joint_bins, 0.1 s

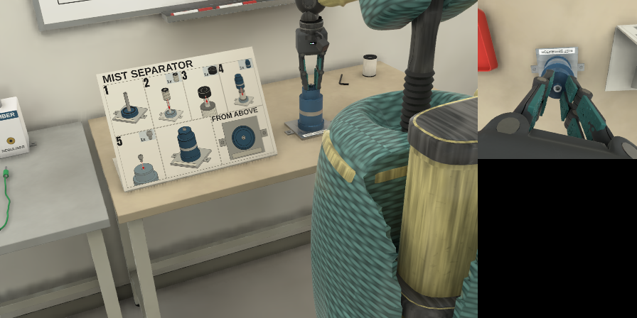R joints 139 35 51 108 125 75 73, 676 -137 150, 0 0 -100, 32 95 0, 22. Torso joints 421. Base. Camera -585 515 700, 83 -27 -49, -35 -94 -6

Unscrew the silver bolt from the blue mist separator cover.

133 124 120 128 133 122 167 50 128 128 128 128
